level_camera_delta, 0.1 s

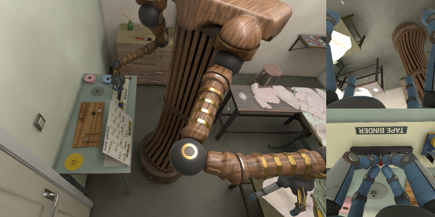R -295 1249 1157, -3 100 1, -69 -1 -72, 14, tips 0 -17 178, 16 0 178, 0 16 178, -16 0 178. L 535 737 191, 0 100 0, -91 0 -42, 195, tips 0 110 179, 110 0 179, 0 -110 179, -110 0 179. Base. Camera 1339, 8 79 60, 100 -10 0

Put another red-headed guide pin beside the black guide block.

R489472491500500500504t500498501i503500500m500503501r496500500 L500500500 B500500500
